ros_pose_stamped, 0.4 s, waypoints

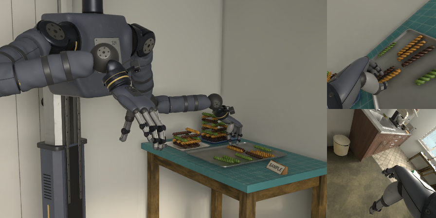R 490 -307 283, 0 0 -100, 100 0 0, 96, tips 15 -12 123, 21 106 124, 4 106 125, -13 107 122, -28 104 102. L 241 718 43, 0 0 -100, -43 -90 0, 10, tips 15 -29 124, 15 -65 126, 7 -44 74, -10 -40 66, -21 -39 60. Base. Camera 1151 -1181 541, -56 81 -16, 82 57 0
right_pose: {position: {x: 0.4899, y: -0.3071, z: 0.2834}, orientation: {x: -0.707, y: -0.707, z: 0.000, w: 0.000}}
right_gripper: {position: 0.0960}
right_thumb: {thumb_x: 0.0149, thumb_y: -0.0120, thumb_z: 0.1231}
right_index: {index_x: 0.0211, index_y: 0.1057, index_z: 0.1242}
right_middle: {middle_x: 0.0039, middle_y: 0.1063, middle_z: 0.1253}
right_ring: {ring_x: -0.0126, ring_y: 0.1067, ring_z: 0.1216}
right_little: {little_x: -0.0282, little_y: 0.1044, little_z: 0.1022}
left_pose: {position: {x: 0.2415, y: 0.7176, z: 0.0434}, orientation: {x: -0.975, y: 0.221, z: 0.001, w: 0.001}}
left_gripper: {position: 0.0102}
left_thumb: {thumb_x: 0.0147, thumb_y: -0.0292, thumb_z: 0.1241}
left_index: {index_x: 0.0150, index_y: -0.0650, index_z: 0.1256}
left_middle: {middle_x: 0.0066, middle_y: -0.0438, middle_z: 0.0744}
left_ring: {ring_x: -0.0097, ring_y: -0.0405, ring_z: 0.0657}
left_little: {little_x: -0.0211, little_y: -0.0387, little_z: 0.0599}
base: {forward: 0.0000, left: 0.0000, turn_left: 0.000}

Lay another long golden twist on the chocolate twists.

right_pose: {position: {x: 0.4899, y: -0.3072, z: 0.2834}, orientation: {x: -0.707, y: -0.707, z: 0.000, w: 0.000}}
left_pose: {position: {x: 0.2431, y: 0.7201, z: 0.0214}, orientation: {x: -0.974, y: 0.225, z: 0.001, w: 0.001}}
left_gripper: {position: 0.0099}
left_thumb: {thumb_x: 0.0147, thumb_y: -0.0283, thumb_z: 0.1241}
left_index: {index_x: 0.0149, index_y: -0.0647, index_z: 0.1255}
left_middle: {middle_x: 0.0065, middle_y: -0.0439, middle_z: 0.0745}
left_little: {little_x: -0.0209, little_y: -0.0386, little_z: 0.0599}
base: {forward: 0.0000, left: 0.0000, turn_left: -0.001}
